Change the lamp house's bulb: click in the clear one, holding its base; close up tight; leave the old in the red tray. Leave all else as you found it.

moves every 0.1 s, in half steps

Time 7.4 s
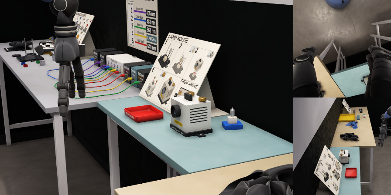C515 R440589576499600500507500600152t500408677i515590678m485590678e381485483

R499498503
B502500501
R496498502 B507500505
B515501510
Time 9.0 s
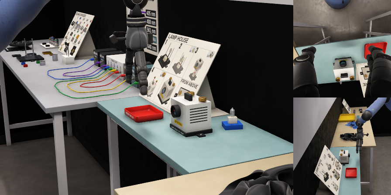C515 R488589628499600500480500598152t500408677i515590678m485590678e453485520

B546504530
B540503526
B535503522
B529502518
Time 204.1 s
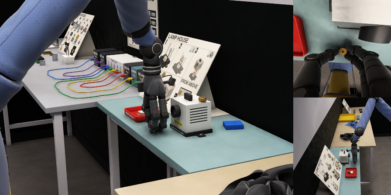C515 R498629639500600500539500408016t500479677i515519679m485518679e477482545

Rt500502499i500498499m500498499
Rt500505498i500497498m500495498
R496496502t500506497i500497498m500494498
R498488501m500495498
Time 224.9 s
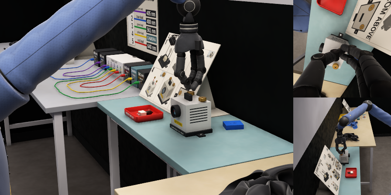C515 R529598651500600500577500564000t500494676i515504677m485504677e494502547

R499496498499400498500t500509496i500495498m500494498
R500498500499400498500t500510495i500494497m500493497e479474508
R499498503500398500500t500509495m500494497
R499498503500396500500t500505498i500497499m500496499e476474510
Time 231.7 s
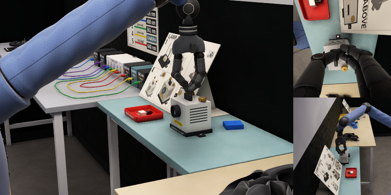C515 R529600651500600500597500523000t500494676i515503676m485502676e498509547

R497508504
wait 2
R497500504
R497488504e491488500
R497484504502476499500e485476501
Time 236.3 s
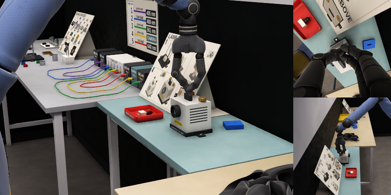C515 R529600652500600501595500468000t500494676i515504677m485503677e462475560

R499508503500620500500
R496508502500616500500
R496508502501614502500
R498508501501614502500
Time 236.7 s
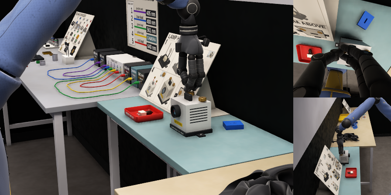C515 R530600653500600500538500408000t500494676i515503677m485503677e472481556

R498508501500614500500
R497508499500614500500
R497508499500612500500
R497508499498608501500
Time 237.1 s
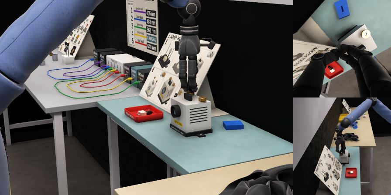C515 R530600653501600501458501409000t500494676i515503676m485502677e481489551

R497508499499608503500
R495508498499608503500
R496508495498608501500e534538497
R494508496498606501500e530536498
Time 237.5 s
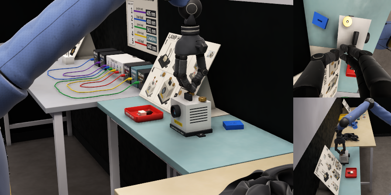C515 R531600652500600501406500465000t500493676i515503676m485502676e488496549

R494508496498602501500e530538497
R494508496499602503500e529538499
R492508497499604503500e528538497
R490508498501602502500e524534499
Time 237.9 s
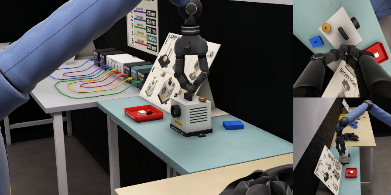C515 R531600651501600500408500539000t500493676i515502676m485501676e493502547

R491508500501596502500e516524501
R491508500499592503500e515524504
R489508501499588503500e520528504
R490508503501588502500e521532501
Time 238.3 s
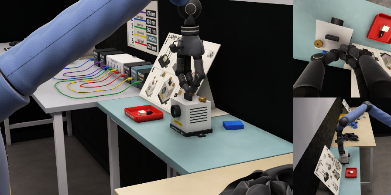C515 R531600651501600500453500588000t500493676i515502676m485501676e496506547

R490508503501588502500e516524501
R491508504501586502500e504506503
R491508504501588502500e505508502
R491508504501588502500e512520501
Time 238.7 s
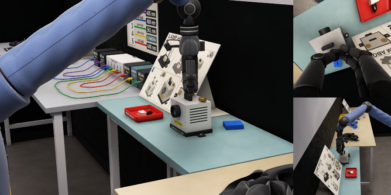C515 R530600651501600500515500599000t500493676i515502676m485501676e497507546

R494508505501588502500e503508501
R494508505503588501500e503506501
R494508505502588499500e511518499
R495508507503590501500e518526500
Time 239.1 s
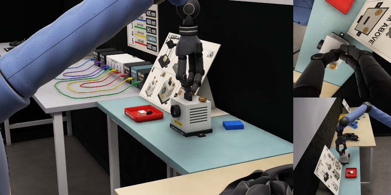C515 R529600651501600500571500570000t500493676i515502676m485501676e497508547

R496508506503594501500e514520502
R496508506501586502500e510516502
R495508504500552500500
R497508504
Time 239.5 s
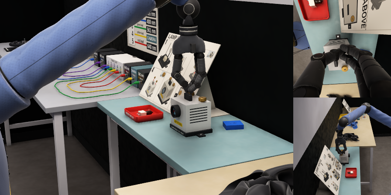C515 R529600651500600500597500523000t500493676i515502676m485501676e498509547

hold
hold
R497496504t500517491i500491496m500490495e497496499
R497486504500498500500t500507495i500500498m500500498e485478501
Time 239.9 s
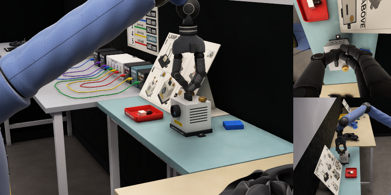C515 R529600652500600500598500522000t500493676i515503676m485502677e498509547

R497484504500478500500t500491499i500513501m500513501e465452506
R498488501502454499500t500482501i500518502m500517501e469456504
R497492499502428499500i500517502m500519502e481474503
R501498497500410500500i500511501m500512501e484480503
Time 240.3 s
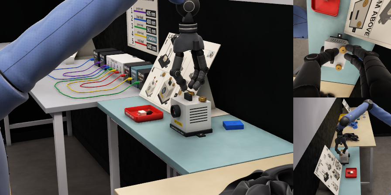C515 R529598652500600500586500551015t500479676i515518678m485517677e492500548

R501498502500402500500
R499498503500400500500
R498496501499400498500e477474511
R498498501499400498500
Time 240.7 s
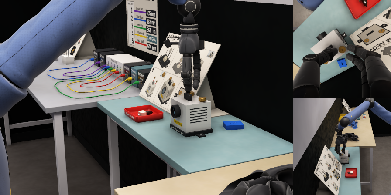C515 R530598652500600500520500598024t500476677i515523678m485523678e487494549

R499496503500400500500e471472514
R500498500500402500500
R498496501499402498500
R498498501499402498500e469474518
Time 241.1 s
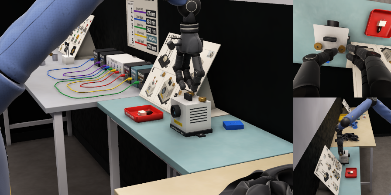C515 R530598652500600500449500586024t500476677i515523678m485523678e480488551

R499498503500402500500
R501498502500402500500e467474519
R500498500500402500500
R498498501499408498500
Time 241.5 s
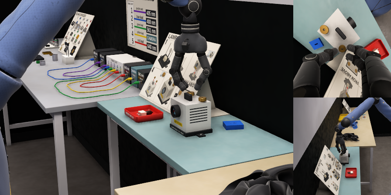C515 R530598652499600500405499530024t500476677i515523678m485523678e472481555

R498508501499434498500e495500509
R498516501500464500500e518516500
R500520500500486500500e529524495
R498516501e524522495
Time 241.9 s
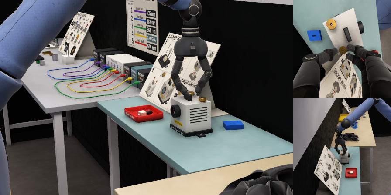C515 R531602652500600500400500506024t500476677i515523678m485523678e473482555

hold
hold
hold
hold
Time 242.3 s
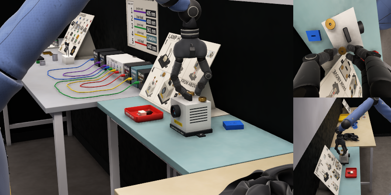C515 R530603652500600500400500506024t500476677i515523678m485523678e474483555

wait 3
R499498503
hold
R498500501
hold
